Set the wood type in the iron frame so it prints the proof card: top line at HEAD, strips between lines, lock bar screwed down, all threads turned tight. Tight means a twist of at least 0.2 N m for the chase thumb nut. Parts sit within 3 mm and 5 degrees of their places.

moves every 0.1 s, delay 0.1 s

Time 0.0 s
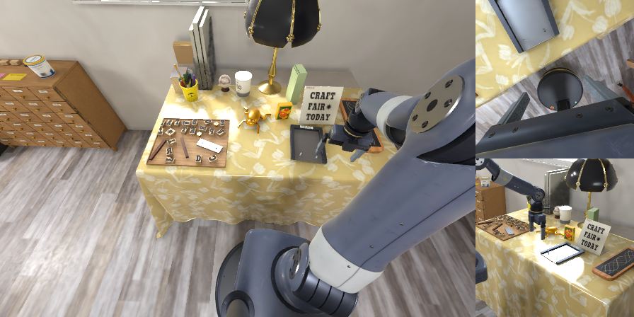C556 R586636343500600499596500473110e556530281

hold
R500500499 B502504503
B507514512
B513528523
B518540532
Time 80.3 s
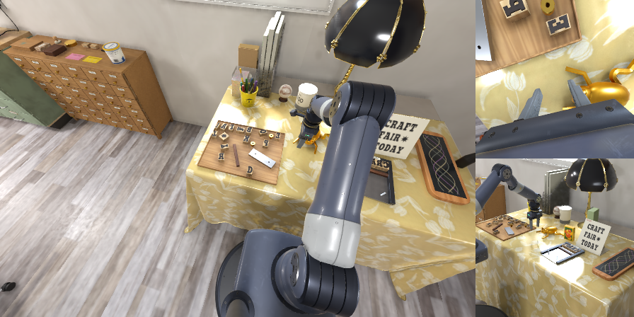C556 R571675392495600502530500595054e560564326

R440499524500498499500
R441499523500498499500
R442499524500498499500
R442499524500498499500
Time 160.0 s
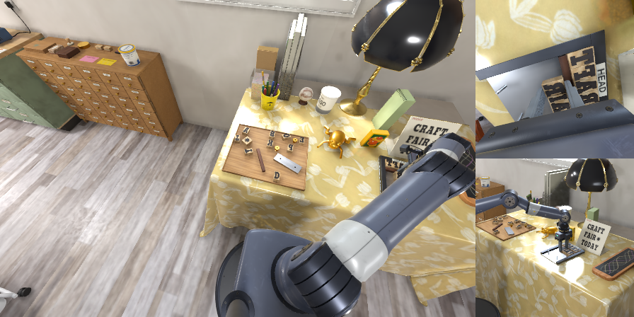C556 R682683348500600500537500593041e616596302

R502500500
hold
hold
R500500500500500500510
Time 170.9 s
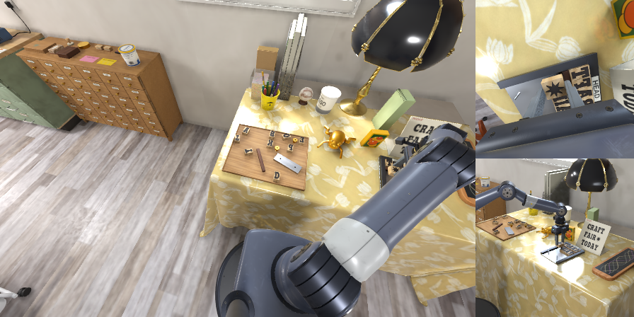C556 R673675351500600500537500593041e611584304

hold
hold
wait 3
R500502498
R500504498
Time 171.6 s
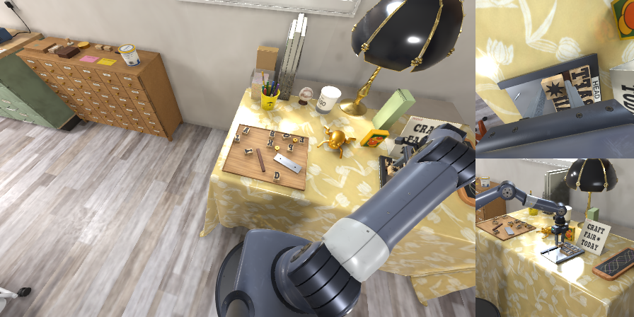C556 R673675351500600500537500593041e611584304

R500505498
R500505499
R500504499
R501502498
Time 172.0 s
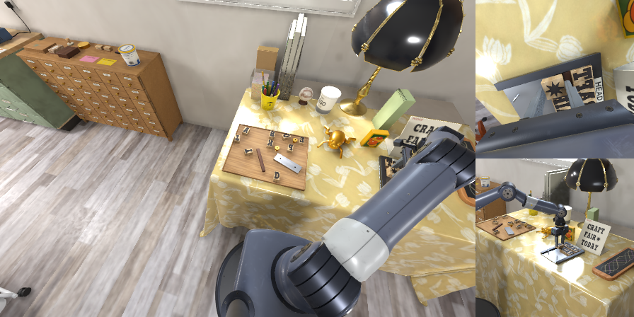C556 R673678351500600500537500593041e612586304

R501503498
R500506499
R499508500
R499508500
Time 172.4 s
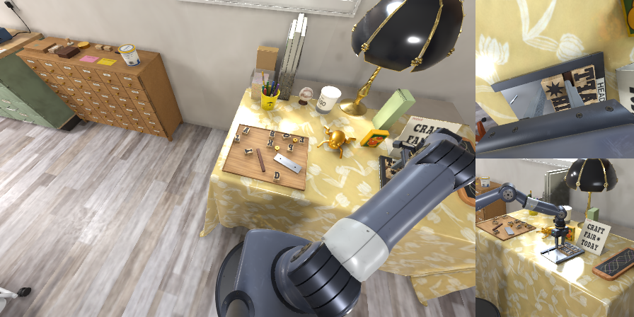C556 R674681350500600500537500593041e612588304

R500505502
R500501503
hold
hold
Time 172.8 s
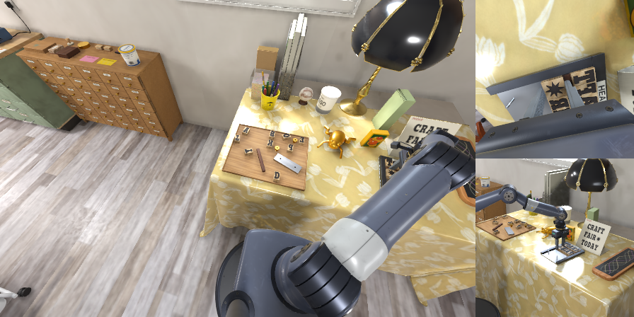C556 R674682351500600500537500593041e612589305

R499500499501501500510
R499499499500501500505
R500498499500500500500
hold
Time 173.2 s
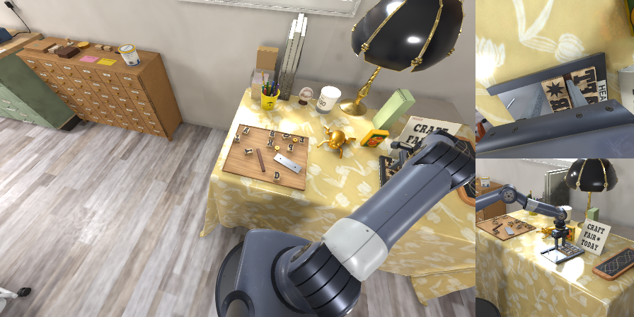C556 R674682351500600500538500592046e612589305

R500494499
R499489499
R497484499
R493482500500501500481
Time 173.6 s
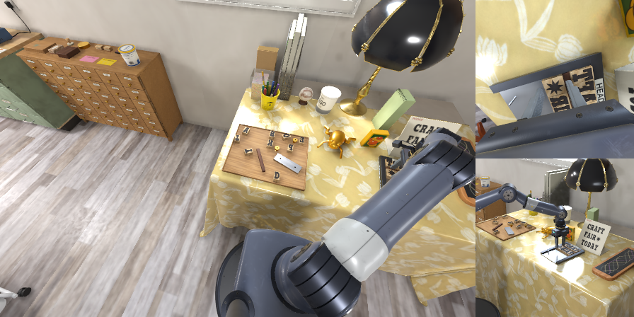C556 R673678351500600500538500593046e612586304

R481487502500504500500
R469494503500506500500
R455498505500509500500
R443499506500512500500
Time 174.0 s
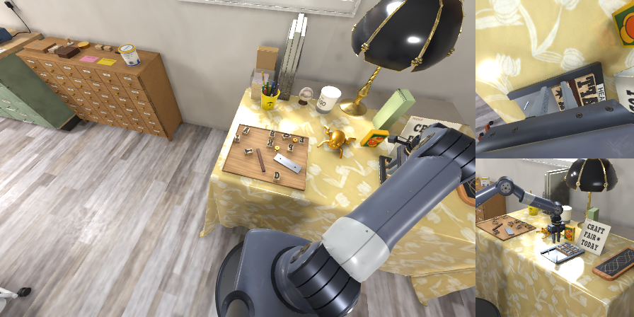C556 R663675352500600500544500590027e608578304

R438498507500513500500
R436498507500513500500
R435499507500513501500
R436499506500513501500
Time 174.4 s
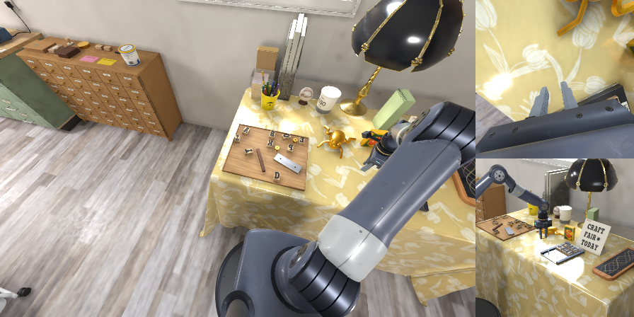C556 R636675355500600500561499579027e594564307

R436499507500513501500
R434499507500513501500
R435499507500513501500
R436499507500513500500
